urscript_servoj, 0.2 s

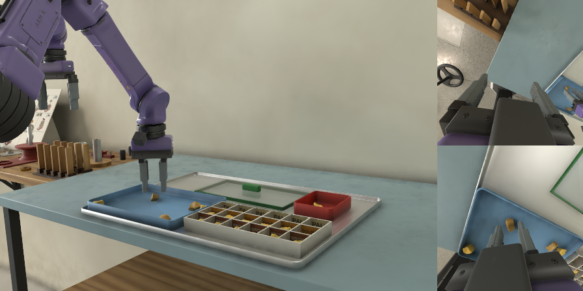R joints 144 -5 -12 108 30 -45 -31, 479 -304 42, 0 0 -100, 34 -94 0, 34. L joints 136 -9 28 56 16 -97 57, 586 38 230, 0 0 -100, 0 -100 0, 94. Torso joints 683. Base. Camera -494 -815 327, 93 33 -17, 33 -94 -3
servoj([2.5131, -0.0835, -0.2174, 1.8921, 0.5235, -0.7784, -0.5333]) # right
rq_move(164) # right
servoj([2.3715, -0.1491, 0.4814, 0.9859, 0.2783, -1.6857, 1.0008]) # left
rq_move(0) # left
set_torso([0.683])
set_base([0.000, 0.000, 0.0000])

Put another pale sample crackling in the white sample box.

servoj([2.4686, -0.0729, -0.2109, 1.8913, 0.5131, -0.7191, -0.5508]) # right
rq_move(168) # right
servoj([2.3743, -0.1481, 0.4819, 0.9892, 0.2784, -1.6851, 1.0009]) # left
set_base([0.000, 0.000, 0.0001])
